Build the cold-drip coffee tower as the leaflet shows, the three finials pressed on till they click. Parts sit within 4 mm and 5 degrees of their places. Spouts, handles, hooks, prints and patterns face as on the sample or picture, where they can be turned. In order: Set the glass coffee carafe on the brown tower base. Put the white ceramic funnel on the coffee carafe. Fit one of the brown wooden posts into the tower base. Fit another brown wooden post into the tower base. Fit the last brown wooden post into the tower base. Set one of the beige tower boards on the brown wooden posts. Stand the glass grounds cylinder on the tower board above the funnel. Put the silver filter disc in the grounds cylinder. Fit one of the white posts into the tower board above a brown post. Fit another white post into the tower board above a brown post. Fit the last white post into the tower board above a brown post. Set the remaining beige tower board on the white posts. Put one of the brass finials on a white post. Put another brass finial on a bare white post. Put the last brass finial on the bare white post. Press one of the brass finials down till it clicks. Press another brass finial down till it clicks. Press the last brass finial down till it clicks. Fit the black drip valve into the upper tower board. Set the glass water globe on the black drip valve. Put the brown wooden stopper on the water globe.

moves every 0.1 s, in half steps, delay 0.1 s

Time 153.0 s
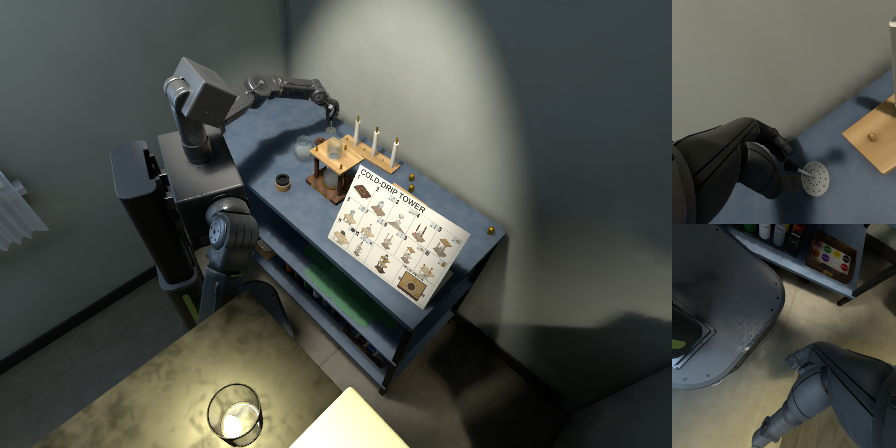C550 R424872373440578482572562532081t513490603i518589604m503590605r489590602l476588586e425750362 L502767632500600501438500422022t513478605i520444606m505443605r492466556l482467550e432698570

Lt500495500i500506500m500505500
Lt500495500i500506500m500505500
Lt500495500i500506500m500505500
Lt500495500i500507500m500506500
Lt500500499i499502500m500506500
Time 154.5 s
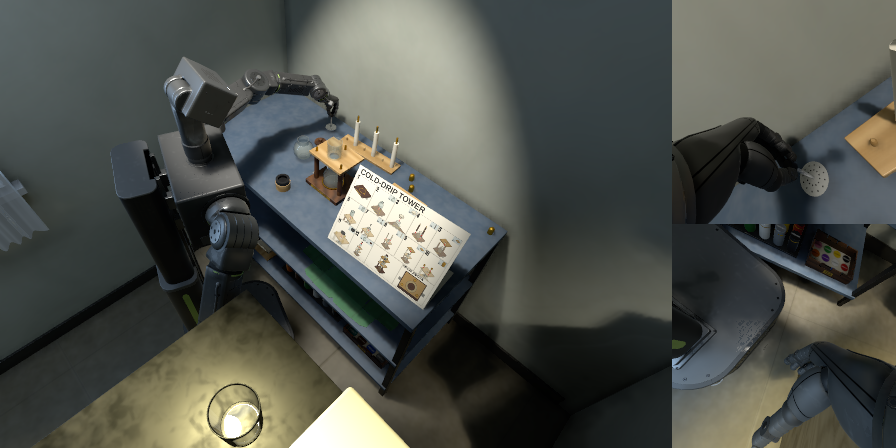C550 R424872373440578482572562532081t513490603i518589604m503590605r489590602l476588586e425750362 L502761631500600501437500422006t512471605i521453606m506451605r492466551l483467546e430694571

L500396437500508500500t502487496m499506498r500500498l500500498
L501398418500510500500r500500498l500500498
L501404405500510500500
L501410398500510500500i498508497r500499498l500499499
L502416394499508502500
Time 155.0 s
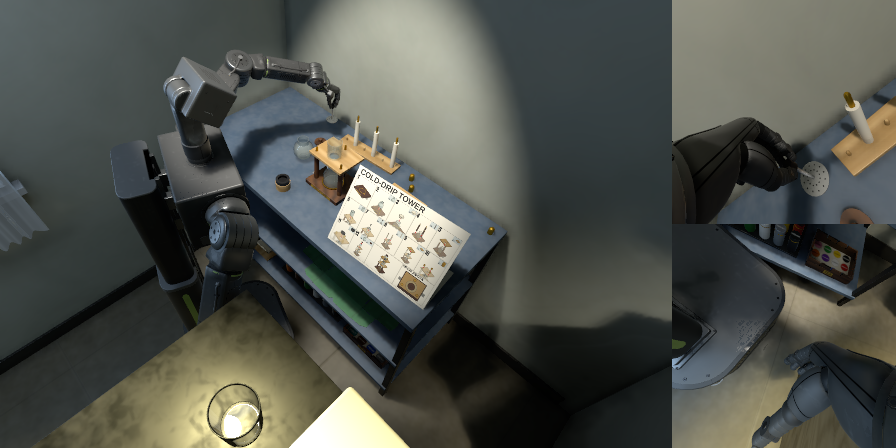C550 R424872373440578482572562532081t513490603i518589604m503590605r489590602l476588586e425750362 L503739615500600502432501426006t512470605i521453606m505451605r492466548l482466544e416678575

L502420389499508502500
L502424386499508502500
L501428384500510500500r499499499l500499499
L502432382500510500500
L502434379499510502500
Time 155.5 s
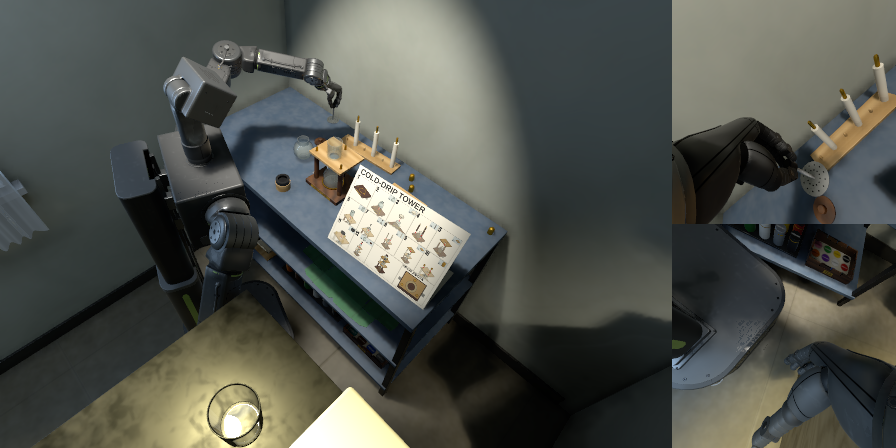C550 R424872373440578482572562532081t513490603i518589604m503590605r489590602l476588586e425750362 L503726595500600502429501430006t512470605i521453606m505451605r492465547l482465543e411672575

L502438379499510502500e505464489
L501440376497510500500e509460487
L501442376497510500500e515452482
L503446375499510502500e523450477
L503450375499508502500e530452475
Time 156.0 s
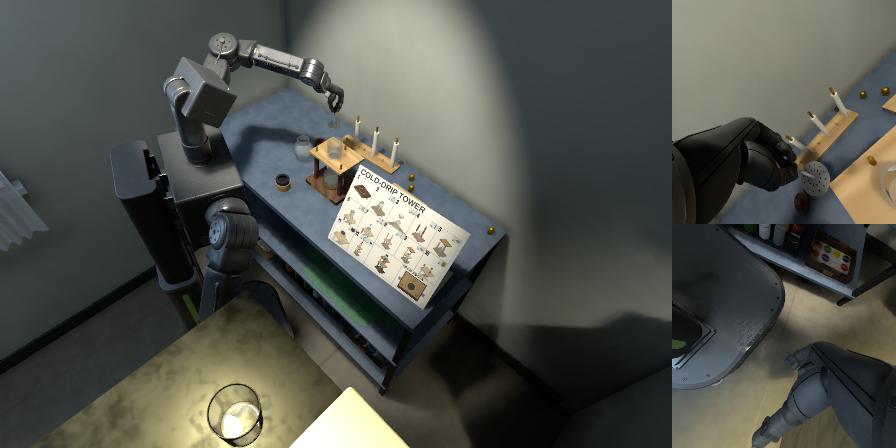C550 R424872373440578482572562532081t513490603i518589604m503590605r489590602l476588586e425750362 L504713570500600502424501435006t512470605i521453606m505451605r491465547l482465542e412665573

L503458377499508502500e533456474
L502468386500508500500e534462475
L500488410
L499502438500506500500
L498510464
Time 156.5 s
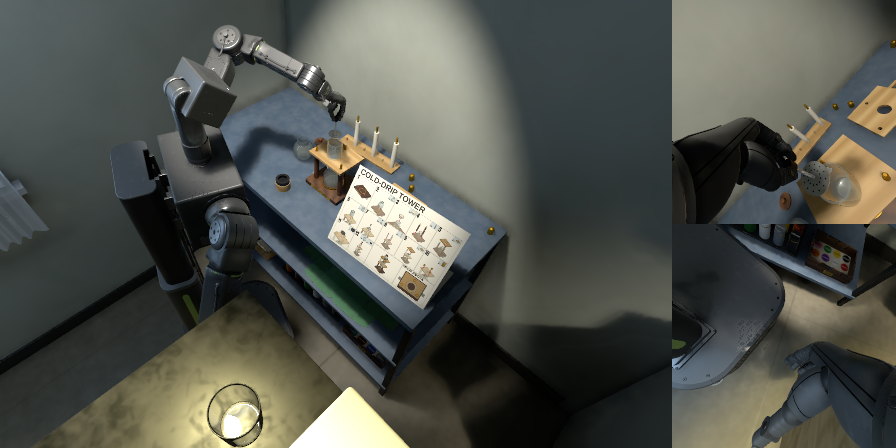C550 R424872373440578482572562532081t513490603i518589604m503590605r489590602l476588586e425750362 L505707546500600502421502439006t512470605i521453606m505451605r491465547l482465542e419656568

L498510482
hold
hold
hold
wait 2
L498498499
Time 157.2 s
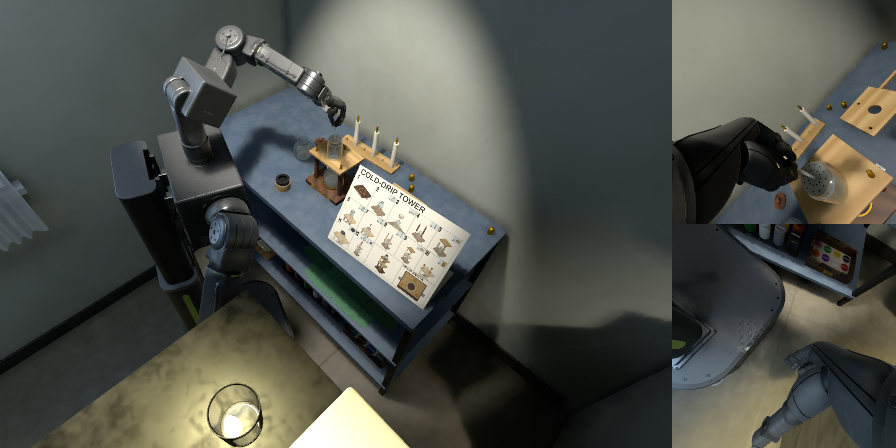C550 R424872373440578482572562532081t513490603i518589604m503590605r489590602l476588586e425750362 L505708544500600502420501440006t512470605i521453606m505451605r491465547l482465542e420656567

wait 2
L497508498
L497516498500500497500
L497522498
L497522498
Lt503487496m500506497r500499500
L498508499
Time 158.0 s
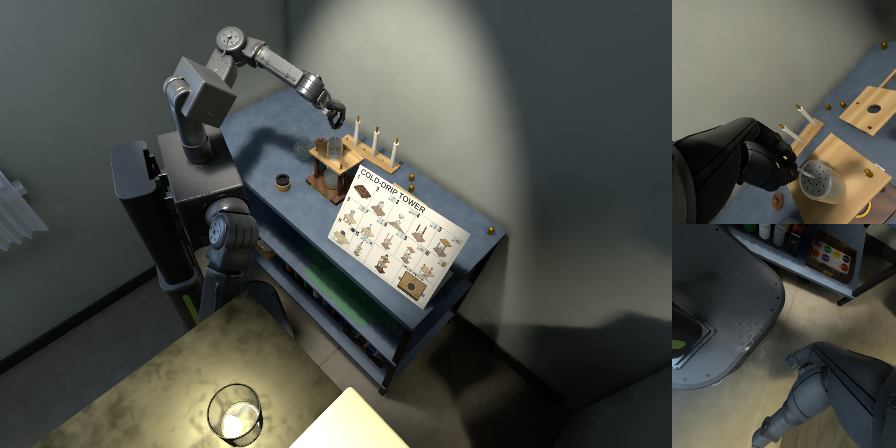C550 R424872373440578482572562532081t513490603i518589604m503590605r489590602l476588586e425750362 L505712543501600502420502440006t512470605i521453606m505451605r491465547l482465542e421658568

hold
hold
hold
L498510499
L498524499
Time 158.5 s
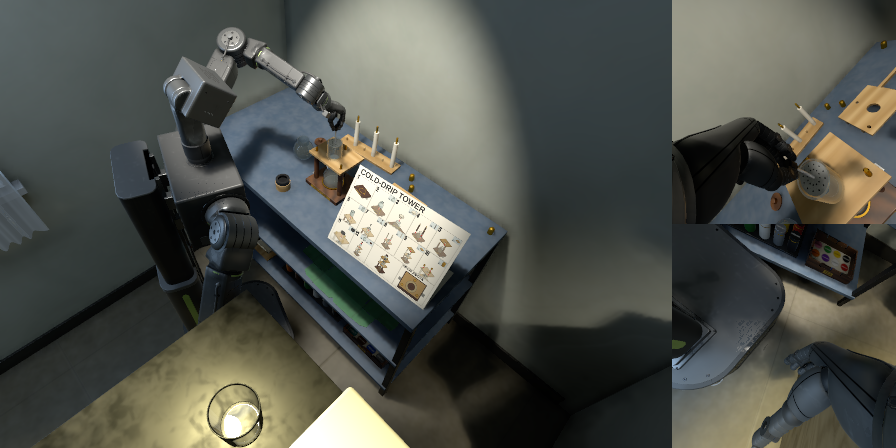C550 R424872373440578482572562532081t513490603i518589604m503590605r489590602l476588586e425750362 L505713543501600502420502440006t513471605i521453606m505452605r491464547l482465542e421658568

L498536499
L497542500
L497544500e509512501
L497544498
L497542498
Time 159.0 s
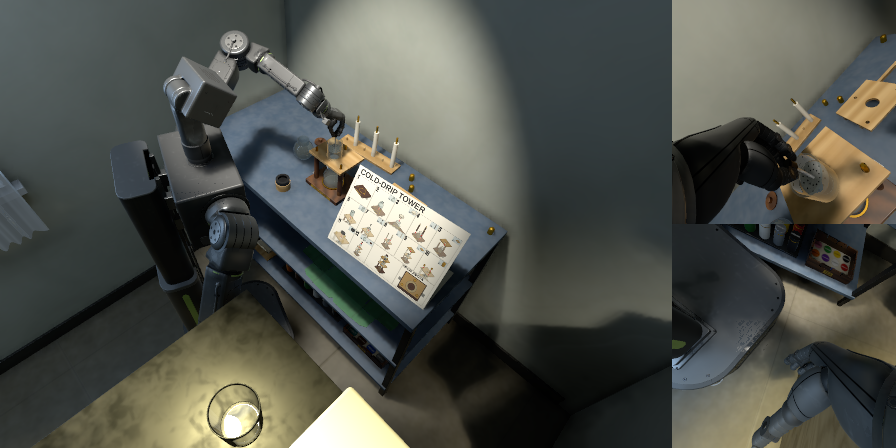C550 R424872373440578482572562532081t513490603i518589604m503590605r489590602l476588586e425750362 L505722544501600502420502440006t513471605i521453606m505452605r491464547l482465542e422661569

L497536498
L498524499
hold
hold
hold
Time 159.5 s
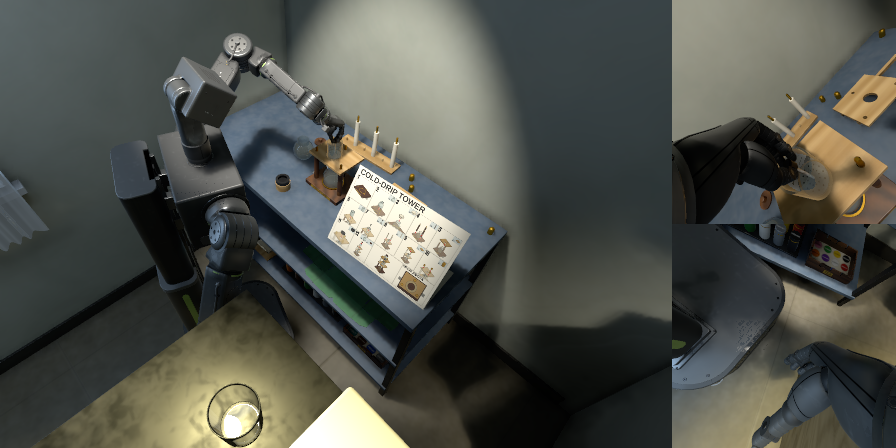C550 R424872373440578482572562532081t513490603i518589604m503590605r489590602l476588586e425750362 L505726543501600502420502440006t513471605i521453606m505452605r491464547l482465542e424663569

Lt501490497i498506498m500504498
L497494500t500497499i499502499m500501499
L497482500t500501500i500499500m500499500
L499470504t500501500i500499500m500499500
L508474523t500502500i500498500m500498500
L518486547501500498500t500502500i500498500m500498500
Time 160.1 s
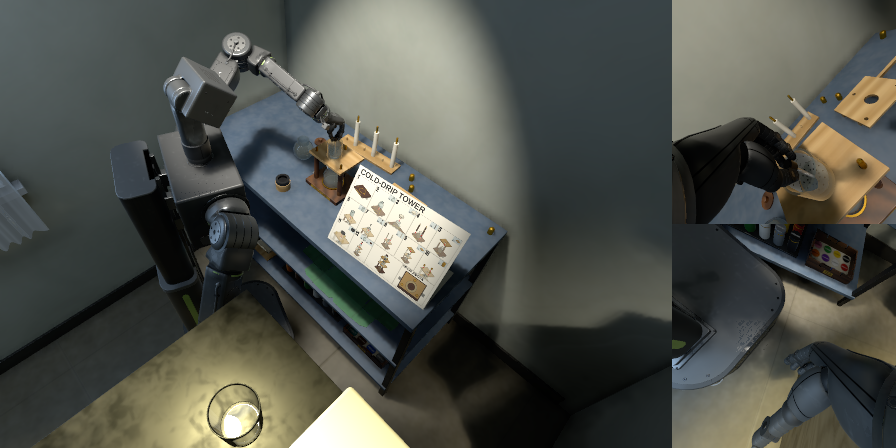C550 R424872373440578482572562532081t513490603i518589604m503590605r489590602l476588586e425750362 L505723545501600502420502440010t513473605i521451606m505450605r491464547l482465542e423662569

L531494578502498497500t500505500i500493500m500494500r500501501l500501501e491508506
L539498601t500510499i500489499m500489500l501502502e493512507
L543496616503498495500i499489499r500502505l500501503e495514507
L545496620t500506500r500501504l500501503e504518505
L546496623505498496500i499497500l500501505e510518502
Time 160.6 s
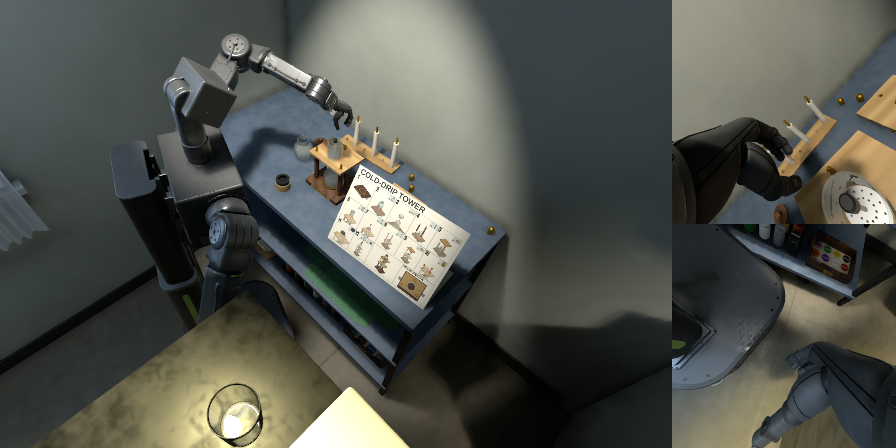C550 R424872373440578482572562532081t513490603i518589604m503590605r489590602l476588586e425750362 L512722562503600502421503439030t513482604i520440605m505439605r492466550l482466545e421664570

L547498621505498496500r500499503e520520499
L547504621506498495500r500499503e527522497
L547510621e536528494
L545522620503498495500r500500502l501500501e543536491
L543536613503498495500e552544488
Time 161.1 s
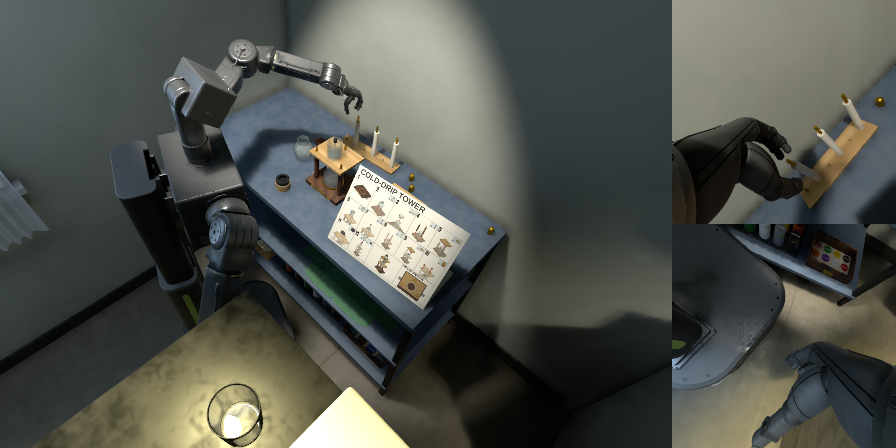C550 R424872373440578482572562532081t513490603i518589604m503590605r489590602l476588586e425751362 L523724590505600505421506439033t513483605i520438605m505438605r492465554l482467549e428670570

L537556597505498493500r500501501e552552488
L529570577e548556487
L518568547
L509556526
L503538510502500497500
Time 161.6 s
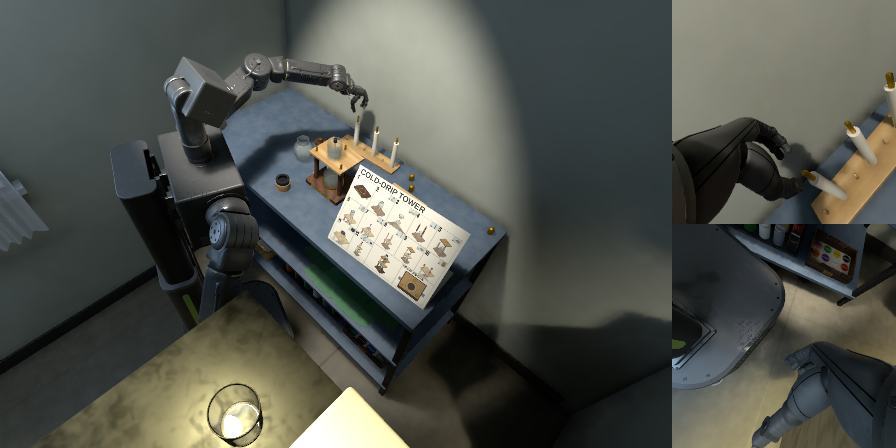C550 R424872373440578482572562532081t513490603i518589604m503590605r489590602l476588586e425750362 L529735604507600506422509438033t513483605i520438605m505438605r492466555l482467550e436678568

L500522503
hold
hold
hold
hold
hold
